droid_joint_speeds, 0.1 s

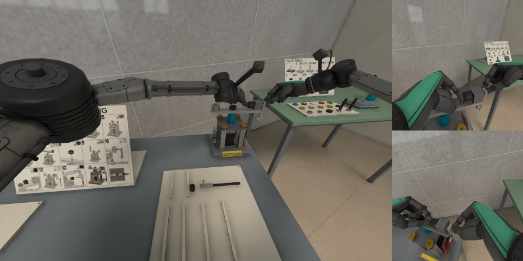R joints 110 33 -91 33 139 -64 -6, 742 -223 988, -13 69 -71, 98 19 1, 0, tips 14 43 124, 16 54 125, 6 44 68, -10 42 60, -22 41 55. L joints 121 8 -109 69 57 -35 109, 724 -131 991, 30 -60 -74, -95 -17 -24, 0, tips 15 -41 123, 17 -52 124, 6 -44 70, -10 -40 62, -21 -39 57. Torso joints 155. Base. Head 6 21. Camera 202 10 1210, 82 10 -57, 10 -99 -3

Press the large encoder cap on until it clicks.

[0.00, 0.00, 0.00, -0.01, 0.00, 0.00, 0.00, 1.00, 0.000, 0.000, 0.000, 0.000, 0.000, 0.000, 0.000, 0.000, 0.000, 0.000, 0.000, 0.000, 0.000, 0.000, 0.000, -0.02, -0.05, 0.00, -0.05, 0.01, 0.00, -0.01, 1.00, -0.004, 0.036, 0.018, -0.005, -0.036, 0.015, 0.000, 0.000, 0.024, 0.000, 0.000, 0.023, -0.005, 0.000, 0.020, 0.000, 0.000, 0.000, 0.00, 0.00, 0.00]
